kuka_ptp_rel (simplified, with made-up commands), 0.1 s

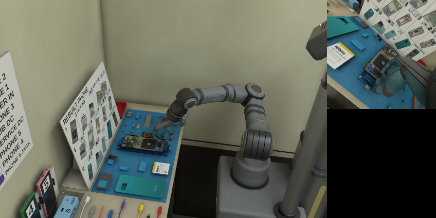R joints 94 83 108 130 94 -73 -138, 409 -60 39, -14 12 -98, 99 0 -15, 7, tips 15 25 90, 15 54 92, 5 36 63. Torso joints 416. Base. Camera 265 979 928, 12 -81 -57, -99 -16 3

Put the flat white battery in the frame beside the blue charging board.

PTP_REL {A1 -1.65, A2 -1.72, A3 -0.25, A4 -0.46, A5 -1.03, A6 -0.23, A7 5.10}
GRIP(25.1)
SET_thumb({thumb_x -1.1, thumb_y -4.5, thumb_z 0.0})
SET_index({index_x -1.1, index_y 5.4, index_z 0.0})
